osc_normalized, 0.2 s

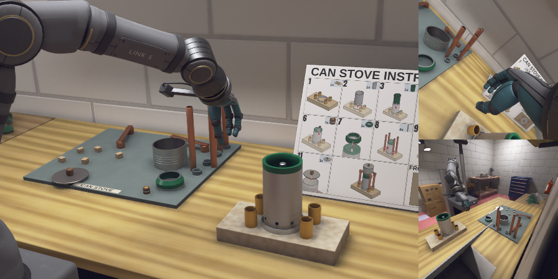R 506 -233 183, 7 -1 -100, 100 -6 7, 31, tips 12 18 104, 18 62 106, 4 61 105. Base. Camera -420 -670 573, 83 43 -36, 44 -90 -5

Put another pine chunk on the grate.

[0.107, 0.262, -0.071, 0.013, 0.000, -0.052, 0.21, 0.000, 0.000, 0.000, 0.000, 0.000, 0.000, 0.000, 0.000, 0.000, 0.000, 0.000, 0.000]
